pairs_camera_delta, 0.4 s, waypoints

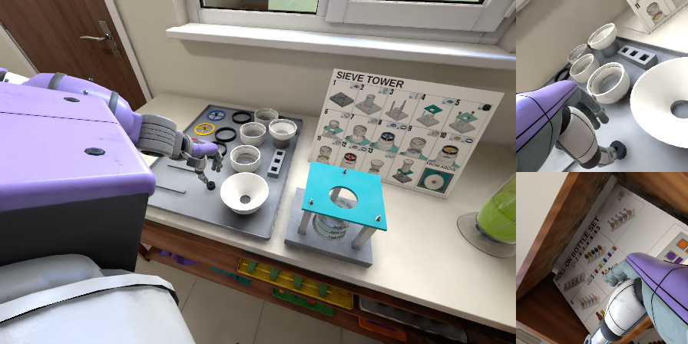R 331 433 146, 61 -57 55, 79 44 -42, 96, tips 15 -12 123, 21 106 124, 4 106 125, -13 107 122. L -139 4 599, -1 69 72, -46 64 -62, 36, tips 15 -22 124, 24 -72 125, 6 -72 125, -10 -40 66. Base. Head 50 46. Camera 499, 0 -69 -72

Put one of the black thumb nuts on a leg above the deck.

R: position x=+0 y=+0 z=+0 thumb thumb_x=+0 thumb_y=+0 thumb_z=+0 index index_x=+0 index_y=+0 index_z=+0 middle middle_x=+0 middle_y=+0 middle_z=+0 ring ring_x=+0 ring_y=+0 ring_z=+0 | L: position x=-6 y=+13 z=+8 grip=+1 thumb thumb_x=+0 thumb_y=+0 thumb_z=+0 index index_x=+0 index_y=+0 index_z=+0 middle middle_x=+0 middle_y=+0 middle_z=+0 ring ring_x=+0 ring_y=+0 ring_z=+0
